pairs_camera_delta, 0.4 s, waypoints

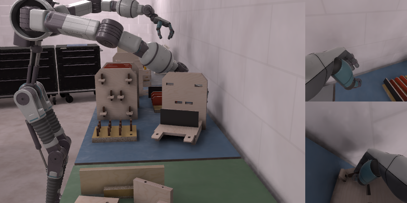R 236 31 1619, -11 91 -41, 90 -9 -43, 0, tips 23 47 153, 24 70 154, 9 56 79. L 93 -486 2329, 4 97 -22, -100 3 -4, 42, tips 21 -27 153, 34 -89 154, 9 -89 154. Base. Camera 565, -1 -96 -26

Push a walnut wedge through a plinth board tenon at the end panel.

R: position x=-2 y=+4 z=+2 rotation rx=-2.4 ry=+1.7 rz=-7.8 thumb thumb_x=+2 thumb_y=+19 thumb_z=-7 index index_x=+3 index_y=-18 index_z=-7 middle middle_x=+0 middle_y=+0 middle_z=+0 | L: position x=+0 y=+0 z=+0 grip=+1 thumb thumb_x=+0 thumb_y=+0 thumb_z=+0 index index_x=+0 index_y=+0 index_z=+0 middle middle_x=+0 middle_y=+0 middle_z=+1 | base forward=+0 left=+0 turn_left=+0.0
